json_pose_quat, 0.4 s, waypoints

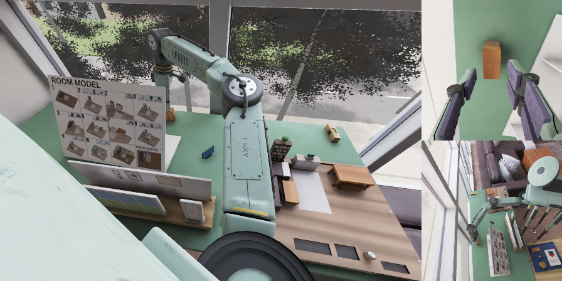R 608 544 100, -8 12 -99, -84 -54 0, 44. Base. Head 34 48. Camera 221 44 516, 55 37 -74, 56 -83 0
{"arm": {"position": [0.608, 0.544, 0.100], "rotation": [0.034, -0.876, 0.476, 0.062], "gripper": 0.044}, "base": [0.000, 0.000, 0.000], "head": [0.594, 0.838]}

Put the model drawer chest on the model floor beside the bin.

{"arm": {"position": [0.608, 0.543, 0.062], "rotation": [0.034, -0.878, 0.473, 0.062]}, "head": [0.591, 0.837]}
